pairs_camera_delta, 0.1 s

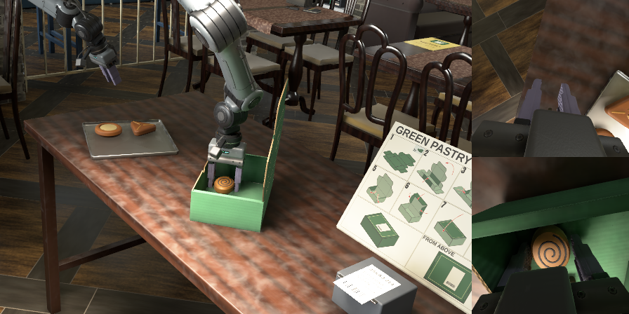R -31 74 1592, -9 90 43, 98 15 -12, 62. L -418 -268 1995, 24 70 68, 70 36 -62, 28. Base. Camera 1545, 9 -90 -43

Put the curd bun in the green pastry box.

R: position x=+1 y=-5 z=-2 | base forward=+0 left=+0 turn_left=+0.0
